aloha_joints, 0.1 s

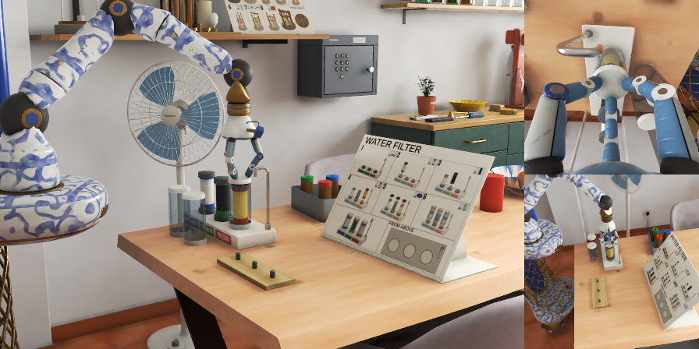R joints -42 42 -36 89 27 58 170, 549 155 184, 0 0 -100, -99 -14 0, 28, tips 0 -23 146, 18 13 146, -18 10 146. Torso joints 545. Base. Camera 671 -1497 519, -4 98 -20, 100 4 0
[-0.728, 0.725, -0.625, 1.555, 0.473, 1.020, 2.972, 0.20, 0.000, -0.023, 0.146, 0.018, 0.013, 0.146, -0.018, 0.010, 0.146, 0.545, 0.000, 0.000, 0.000]

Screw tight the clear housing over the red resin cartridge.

[-0.796, 0.722, -0.738, 1.529, 0.522, 1.098, 2.948, 0.48, 0.000, -0.043, 0.147, 0.036, 0.025, 0.147, -0.039, 0.018, 0.147, 0.545, 0.000, 0.000, 0.000]
